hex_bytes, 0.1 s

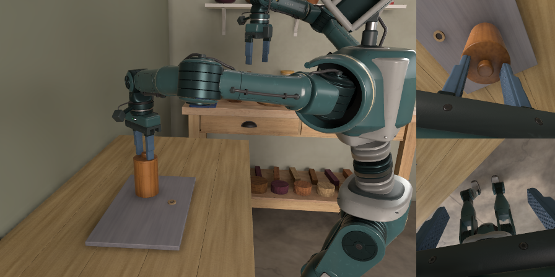R 175 115 1245, 0 100 0, 58 0 81, 110. L -178 352 931, 2 100 4, -69 -1 72, 42. Base. Camera 1372, 0 31 95, 100 -1 0

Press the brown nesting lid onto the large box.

8008008008008008000007FF8007EE8008008004AB800800800
